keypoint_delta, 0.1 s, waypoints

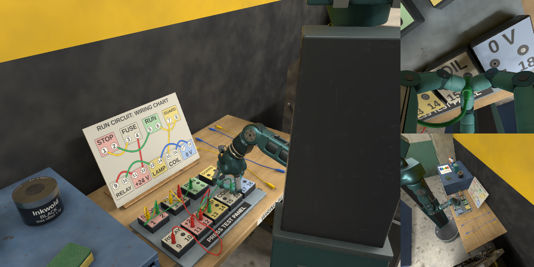R 81 704 852, 0 100 0, 98 0 -19, 7, tips 0 -12 133, 11 6 134, -10 6 134. Base. Camera 757, -2 48 87, 100 4 0

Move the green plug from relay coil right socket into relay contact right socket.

R499494500495500500503500499t500518485i476486474m523486474 B500500500
